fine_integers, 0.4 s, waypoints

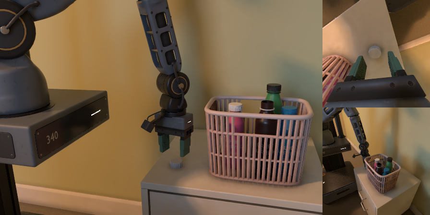R 336 270 53, 0 0 -100, -96 27 0, 56. Camera 572 -538 408, -31 91 -27, 95 31 -4
33579,27037,5341,19040,-24980,3,5600

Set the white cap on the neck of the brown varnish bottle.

33951,26849,1575,19027,-24980,3,5600
